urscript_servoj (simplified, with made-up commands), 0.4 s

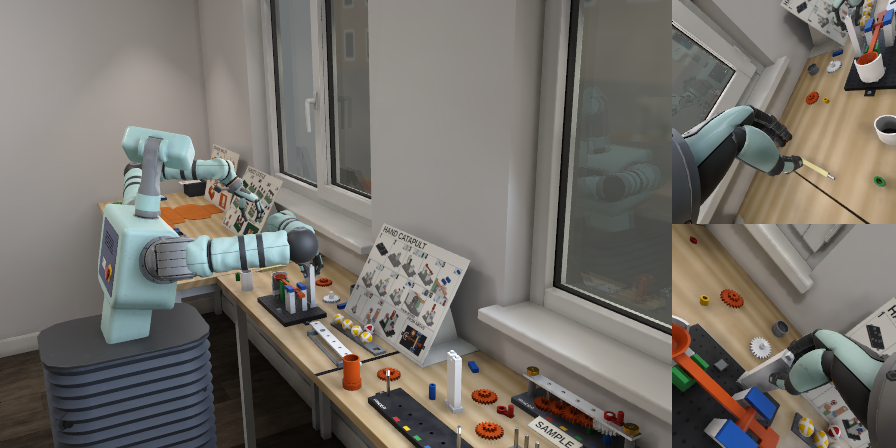R joints 98 46 -77 108 85 -93 112, 542 -29 119, -4 4 -100, 100 7 -4, 10, tips 14 31 104, 18 53 104, 3 53 104. L joints 86 107 -67 112 126 -60 13, 499 354 217, 0 0 -100, -87 50 0, 25, tips 13 -21 105, 18 -58 105, 4 -58 105. Torso joints 167. Base. Camera -231 -1771 816, 43 86 -27, 89 -46 -3
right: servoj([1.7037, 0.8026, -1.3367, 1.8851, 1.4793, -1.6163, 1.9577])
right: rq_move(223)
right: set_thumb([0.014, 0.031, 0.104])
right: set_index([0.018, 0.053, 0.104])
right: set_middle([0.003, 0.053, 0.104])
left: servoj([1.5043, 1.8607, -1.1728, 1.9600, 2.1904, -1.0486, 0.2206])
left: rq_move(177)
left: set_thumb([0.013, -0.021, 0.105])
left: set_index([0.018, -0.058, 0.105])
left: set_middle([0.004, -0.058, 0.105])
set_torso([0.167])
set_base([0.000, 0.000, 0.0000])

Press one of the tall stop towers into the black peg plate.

right: servoj([1.7052, 0.8018, -1.3368, 1.8849, 1.4826, -1.6183, 1.9592])
right: rq_move(211)
right: set_thumb([0.014, 0.028, 0.104])
right: set_index([0.018, 0.056, 0.105])
right: set_middle([0.003, 0.056, 0.104])
left: servoj([1.5038, 1.8618, -1.1731, 1.9611, 2.1906, -1.0476, 0.2199])
left: rq_move(178)
